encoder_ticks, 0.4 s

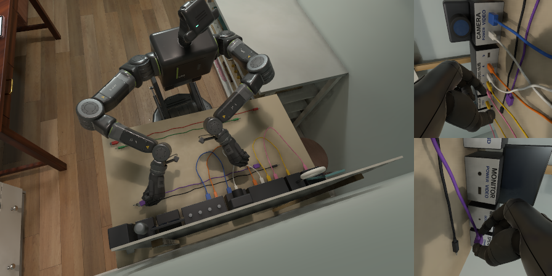R joints 122 53 -115 100 38 -79 33, 633 -412 57, 8 -77 -63, 100 10 0, 6, tips 15 33 124, 16 62 125, 6 45 64, -11 43 56, -22 42 52. L joints 127 1 -116 82 59 -87 48, 644 43 82, 24 74 -63, -95 31 0, 16, tips 15 -25 125, 15 -69 125, 6 -43 74, -10 -40 66, -21 -39 59. Torso joints 132. Base. Camera 858 -300 997, -37 23 -90, 42 90 6
3438,2647,745,3188,2477,1144,2428,6,15,33,124,16,62,125,6,45,64,-11,43,56,-22,42,52,3495,2055,726,2978,2722,1063,2590,16,15,-25,125,15,-69,125,6,-43,74,-10,-40,66,-21,-39,59,132,0,0,2048

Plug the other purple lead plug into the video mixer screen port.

3449,2704,735,3178,2469,1212,2376,0,16,44,121,17,50,122,6,45,64,-11,43,56,-22,42,52,3384,1984,826,2801,2672,868,2595,16,15,-25,125,15,-69,125,6,-43,74,-10,-41,66,-21,-39,59,131,0,0,2048
